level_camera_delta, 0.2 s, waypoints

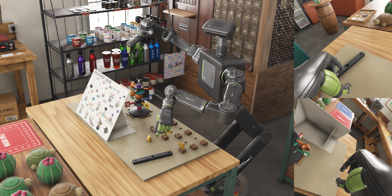R -87 698 2133, 1 100 1, -89 1 -46, 8, tips 15 30 124, 15 63 126, 7 43 75, -10 40 66, -21 39 59. L 46 892 1483, -37 93 -2, -6 0 100, 22, tips 15 -21 124, 15 -73 125, 7 -44 74, -10 -40 66, -21 -39 60. Base. Camera 1008, 0 42 91, 100 0 0

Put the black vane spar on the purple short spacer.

R500500500500500500501t500500500i500500500m500500500r500500500l500500500 L493531454500478500501t500500500i500500500m500500500l500500499 B500500500
